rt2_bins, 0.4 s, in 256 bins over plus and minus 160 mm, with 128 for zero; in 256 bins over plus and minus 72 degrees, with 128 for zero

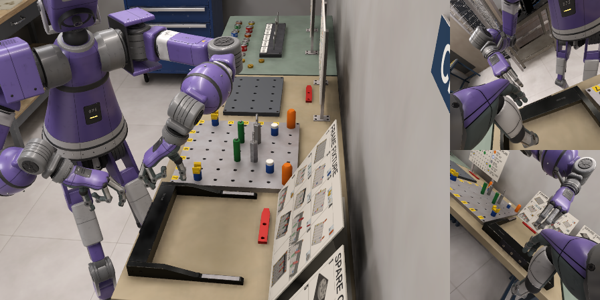R 367 -106 92, 9 15 -98, 50 85 17, 66, tips 15 6 124, 24 87 126, 6 87 125, -10 40 67. L 451 43 152, 8 15 -99, 50 85 17, 66, tips 15 -6 125, 24 -87 125, 6 -87 125, -10 -40 66. Base. Camera 1425 -367 924, -71 43 -55, 55 83 -6

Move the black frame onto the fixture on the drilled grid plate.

0 128 128 128 128 128 128 79 128 128 128 128 128 128 128 128 128 128 128 128 128 128 128 128 128 128 78 128 128 128 128 128 128 128 128 128 128 128 128 122 121 113
